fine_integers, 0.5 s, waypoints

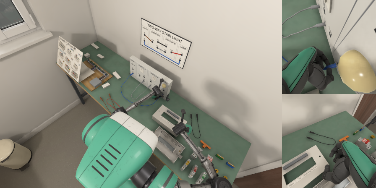R 458 -101 176, 24 45 -86, 57 -78 -26, 14, tips 18 27 107, 17 68 108, 6 44 74, -10 40 66, -21 39 59. L 652 198 50, 47 -45 -76, 2 -86 51, 0, tips 17 -35 106, 19 -56 108, 6 -44 67, -10 -40 59, -21 -40 54. Base. Camera -70 -167 1146, 46 38 -80, 66 -75 2
45831,-10092,17562,-25992,-7496,-5246,1408,1757,2658,10676,1722,6754,10819,594,4377,7435,-999,4029,6602,-2130,3916,5924,65153,19827,5030,25369,1995,6336,0,1714,-3547,10583,1858,-5585,10782,645,-4370,6707,-974,-3985,5937,-2121,-3994,5410,0,0,0

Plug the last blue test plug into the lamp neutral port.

45833,-10085,17564,-25993,-7497,-5246,1409,1755,2590,10750,1717,6743,10819,568,4393,7380,-1004,4034,6532,-2098,3918,5923,65933,19778,5082,25370,2006,6329,0,1889,-5012,9673,2153,-4168,9775,648,-4472,6312,-974,-4085,5637,-2146,-4126,5073,-1,-1,1
